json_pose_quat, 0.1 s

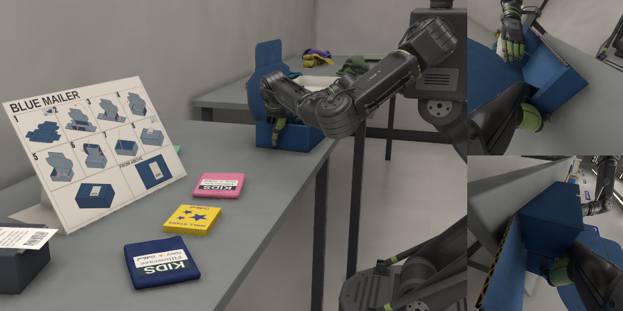R 467 -140 49, 87 -7 -49, 9 100 1, 0, tips 15 44 122, 21 56 121, 4 56 118, -12 73 122, -28 75 109. L 469 122 24, 21 6 -98, 8 99 8, 13, tips 16 -41 122, 21 -69 125, 4 -68 124, -12 -67 121, -27 -69 109. Base. Camera 55 1624 466, 33 -90 -30, -94 -34 -1
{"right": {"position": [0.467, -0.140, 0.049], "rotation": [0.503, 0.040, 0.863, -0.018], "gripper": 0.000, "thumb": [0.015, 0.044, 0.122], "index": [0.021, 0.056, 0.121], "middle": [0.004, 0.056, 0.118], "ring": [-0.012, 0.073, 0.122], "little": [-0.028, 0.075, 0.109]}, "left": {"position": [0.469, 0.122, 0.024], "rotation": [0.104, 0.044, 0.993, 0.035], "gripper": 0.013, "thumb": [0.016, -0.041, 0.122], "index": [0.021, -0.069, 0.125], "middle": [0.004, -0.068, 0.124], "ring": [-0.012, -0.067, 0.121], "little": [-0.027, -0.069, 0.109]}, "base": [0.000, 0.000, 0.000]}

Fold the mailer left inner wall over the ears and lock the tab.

{"right": {"position": [0.468, -0.141, 0.042], "rotation": [0.501, 0.040, 0.864, -0.021], "thumb": [0.021, 0.069, 0.108], "index": [0.020, 0.044, 0.116], "middle": [0.005, 0.046, 0.113], "ring": [-0.013, 0.073, 0.122]}, "left": {"position": [0.469, 0.118, 0.025], "rotation": [0.104, 0.043, 0.993, 0.033], "gripper": 0.000, "thumb": [0.018, -0.062, 0.112], "index": [0.020, -0.061, 0.123], "middle": [0.004, -0.060, 0.122], "ring": [-0.012, -0.063, 0.120], "little": [-0.027, -0.068, 0.109]}}
